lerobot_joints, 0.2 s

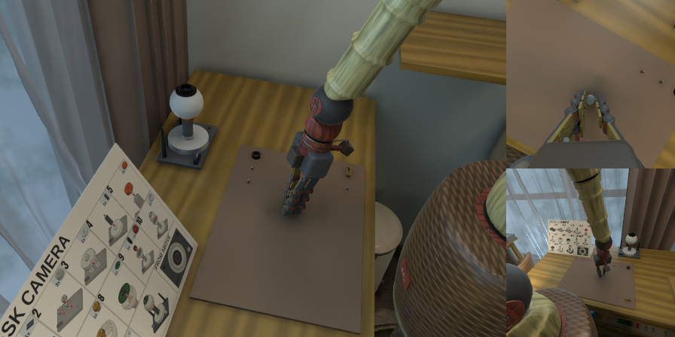R joints 29 -1 68 93 31 15 -80, 431 -175 44, 17 6 -98, 37 -93 1, 17. Torso joints 271. Camera 541 537 829, -2 -72 -69, -100 -4 6
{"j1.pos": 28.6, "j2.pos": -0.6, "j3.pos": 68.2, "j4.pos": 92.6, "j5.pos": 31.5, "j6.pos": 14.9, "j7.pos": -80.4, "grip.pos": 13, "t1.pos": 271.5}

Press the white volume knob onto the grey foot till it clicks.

{"j1.pos": 29.7, "j2.pos": 0.1, "j3.pos": 63.5, "j4.pos": 93.6, "j5.pos": 26.6, "j6.pos": 18.2, "j7.pos": -78.4, "grip.pos": 6, "t1.pos": 271.5}
